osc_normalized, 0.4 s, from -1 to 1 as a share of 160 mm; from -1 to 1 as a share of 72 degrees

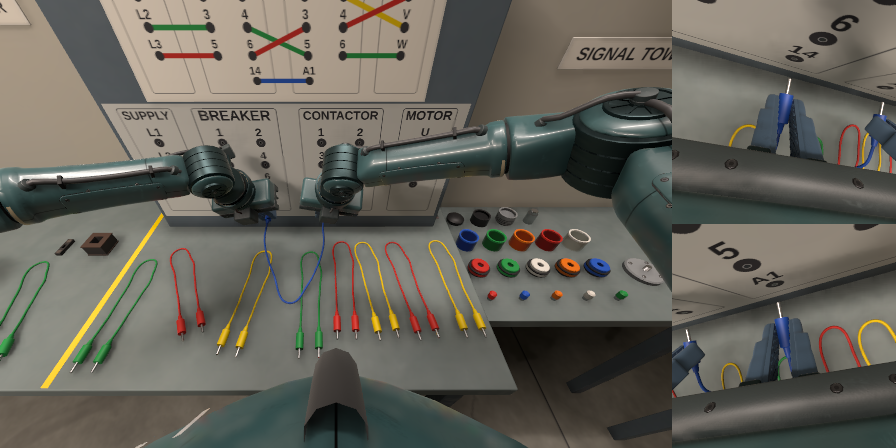R 557 27 94, 50 18 -85, 0 -98 -20, 12. L 555 151 93, 51 -17 -85, 0 -98 20, 12. Base. Head 0 44. Camera 111 0 491, 72 0 -69, 0 -100 0

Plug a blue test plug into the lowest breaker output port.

[0.101, -0.001, 0.002, 0.000, 0.000, 0.000, 0.99, 0.109, 0.000, 0.002, 0.000, 0.000, 0.000, 1.00, 0.000, 0.000, 0.000, 0.000, 0.000]
